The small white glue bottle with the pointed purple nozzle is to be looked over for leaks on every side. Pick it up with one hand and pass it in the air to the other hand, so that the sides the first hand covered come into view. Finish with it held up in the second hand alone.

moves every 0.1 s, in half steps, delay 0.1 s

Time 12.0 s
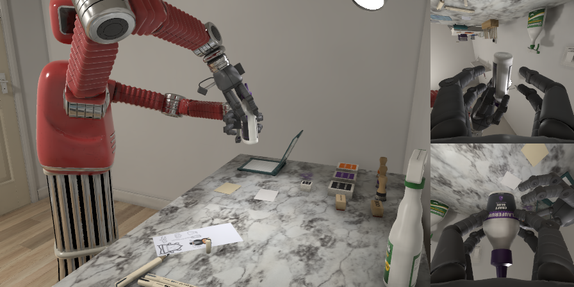C515 R525543493550586508484500599042t519470646i518528646m482531646r482466646e449480421 L526555501513502401599494513057t518536646i518463647m482463647r482537647e457555614

Ri501484495m501480495r501521495 L504498458503502496500t500498500i500502500m500502500r500498500
Ri501484495m501480495r501521495 L503498470503500496500t500496499i500506499m500506499r500494499
Ri502484495m501480495r502521495 L502496481t500501500i500499500m500499500r500501500
Ri502484495m502480495r502521495 L500498491
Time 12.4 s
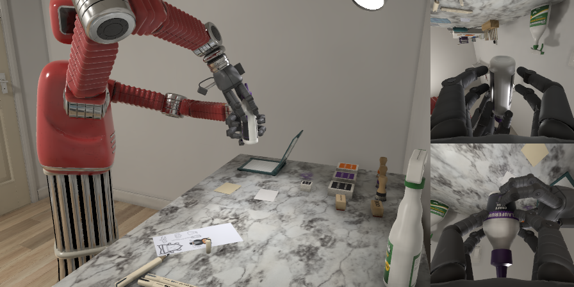C515 R525543493550586508484500599042t519470646i518528646m482531646r482466646e449480421 L527555494512503401599492512048t518532646i518468646m482468646r482532646e458554607

Ri502484495m502480495r502521495
Ri502484495m502480495r502521495
Ri502484495m502480495r502521495 Lt500499500i500501500m500501500r500499500
Ri502484495m502480495r502521495 Lt500495500i500505500m500505500r500495500
Ri502484495m502480495r502521495
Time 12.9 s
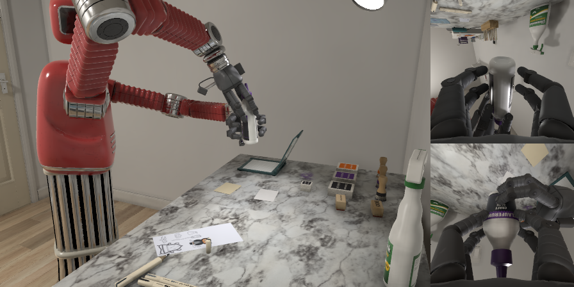C515 R525543493550586508484500599042t519470646i518528646m482531646r482466646e449480421 L527556494513503401599492512048t518532646i518468646m482468646r482532646e458554607

Ri502484495m502480495r502521495 Lt500495500i500505500m500505500r500495500
Ri502484495m502480495r502521495 Lt500495500i500505500m500505500r500495500
Ri502484495m502480495r502521495 Lt500495500r500495500
Ri502484495m502480495r502521495 Lt500501500i500499500m500499500r500495500
Ri502484495m502480495r502521495 Lt500495498i500507498m500507498r500494498
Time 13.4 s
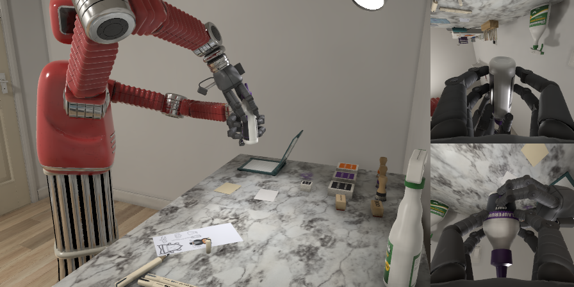C515 R525543493550586508484500599042t519470646i518528646m482531646r482466646e449480421 L527556494513503401599492512039t518527646i518472646m482471647r482526647e458554607

Ri502484496m502480495r502521495 L497496499t500490497i500516496m500516496r500487496
Ri502484495m502480495r502521495 Lt500485495i500522493m500522493r500481493
Ri502484495m502480494r502522494 Lt500486496
Ri502484496m502480495r502521495 L498496501i500519494m500519494
Ri502484495m502480495r502521495
Ri502484495m502481495r502521495
Ri502484495m502480495r502521495
R497498499t499507499i501488497m501485497r501516497
Rt500502499i500496499m500495499r500506499
Rt500499500i500501500m500499500r500499500
Rm500501500
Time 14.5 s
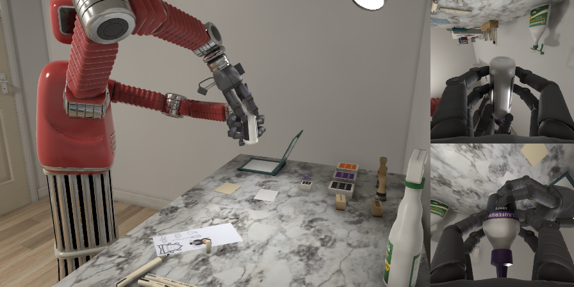C515 R525543493550586508484500599044t519469646i518529646m482533647r482464647e449480421 L527556494513503401599492512035t518525646i518474646m482474646r482525646e458554607

Rt500499500i500501500
Rt500499500i500501500r500499500
Rt500497500i500503500m500502500r500497500
Rt500492500i500510500m500506500r500493500
Rt500488500i500515500m500511500r500491500
Rt500488500i500515500m500512500r500490500
